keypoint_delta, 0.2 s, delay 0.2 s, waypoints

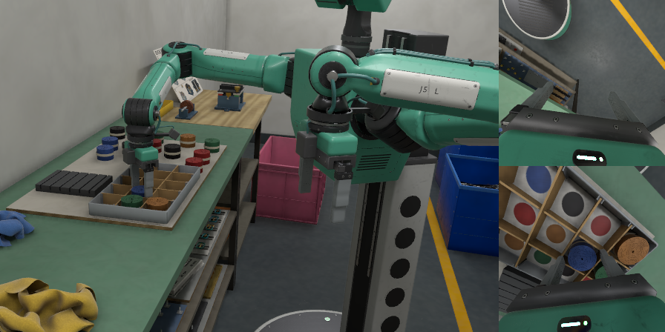R -262 535 1284, 0 100 0, 59 0 -81, 70. L 132 326 768, 0 100 0, 32 0 -95, 110. Base. Camera 594, 2 34 94, 100 -5 0

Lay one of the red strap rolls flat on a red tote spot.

R502486503499500500498500499 L500500501500499500500499500 B500500500
